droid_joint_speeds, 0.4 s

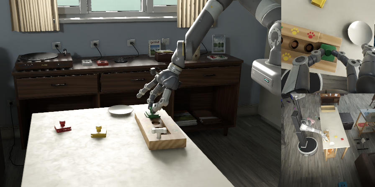R joints 77 59 57 129 71 -26 -35, 553 -145 70, 49 11 -87, 31 -95 5, 20, tips 0 -23 176, 30 108 169, 0 20 178, -30 108 170. Torso joints 779. Base. Camera 676 1216 563, -5 -95 -30, -100 5 0

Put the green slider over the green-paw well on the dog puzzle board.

[-0.02, 0.11, 0.08, 0.07, -0.10, -0.20, 0.21, 0.97, 0.000, 0.000, 0.000, 0.000, 0.000, 0.000, 0.000, 0.000, 0.000, 0.000, 0.000, 0.000, 0.003, 0.000, 0.000, 0.000]
